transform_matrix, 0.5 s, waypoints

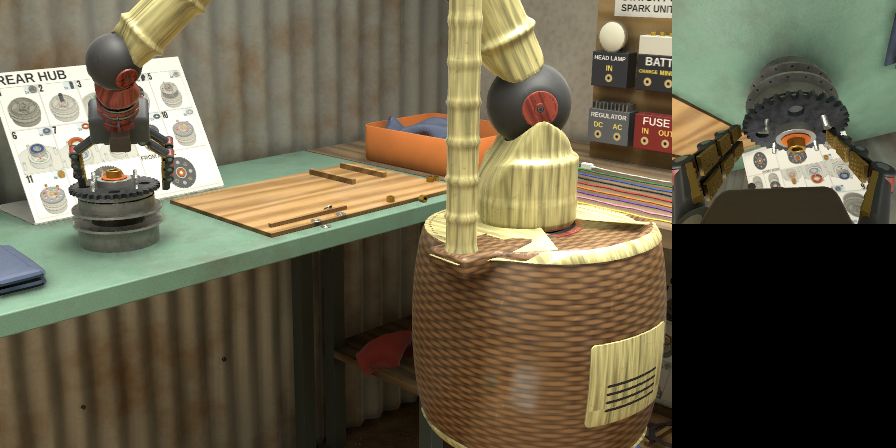R 506 478 946, 58 -24 -78, 40 92 2, 124. Base. Camera -975 1071 1306, 79 -55 -27, -57 -82 -1
matrix: -0.712 0.402 0.575 0.506 0.326 0.915 -0.236 0.478 -0.621 0.020 -0.783 0.946; gripper: 0.124
base: 0.000 0.000 0.000

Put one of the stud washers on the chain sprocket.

matrix: -0.713 0.402 0.574 0.505 0.332 0.915 -0.229 0.477 -0.618 0.027 -0.786 0.993
